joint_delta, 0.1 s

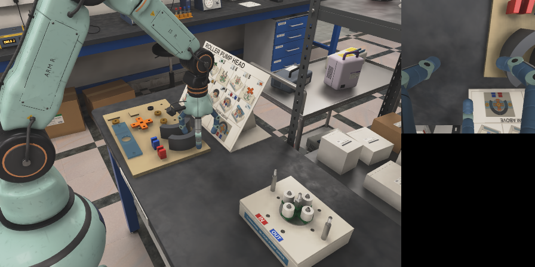R joints 10 23 110 1 42 -54, 444 -82 127, -1 0 -100, 73 68 0, 89, tips 0 -53 147, 46 27 146, -45 26 147. Torso joints 302. Base. Camera -112 -650 691, 58 58 -58, 70 -72 -3

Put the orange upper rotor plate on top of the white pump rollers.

R436500513498486567501t500501500i500500501m500500500 B500500500
